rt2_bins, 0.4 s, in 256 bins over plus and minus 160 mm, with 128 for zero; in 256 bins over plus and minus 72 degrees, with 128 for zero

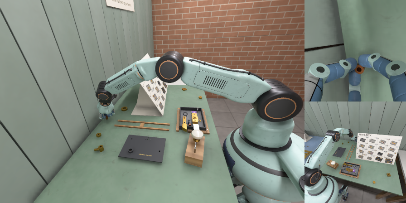R 748 -139 38, 37 -35 -86, -63 59 -51, 6, tips 0 -6 146, 13 6 147, -12 6 146. Base. Camera 290 495 524, 20 -85 -49, -98 -20 -6

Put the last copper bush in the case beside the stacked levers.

0 127 187 128 130 132 134 255 128 128 128 127 128 128 129 128 128 128 128 128
